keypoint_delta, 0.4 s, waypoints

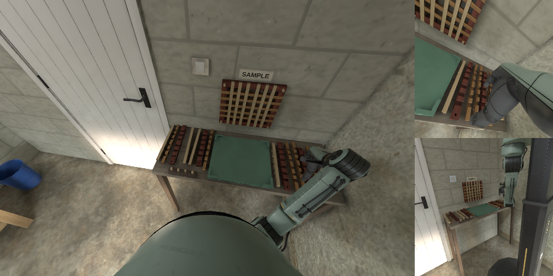R 440 618 358, -1 100 0, 44 0 90, 58, tips 20 1 149, 20 104 150, 8 52 90, -14 49 80. Base. Head 1 49. Camera 796, 0 76 66, 100 0 0

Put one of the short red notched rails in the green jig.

R542534530496501542515499463t500518500i500482500m500500500r500500500 B500500500 E500501
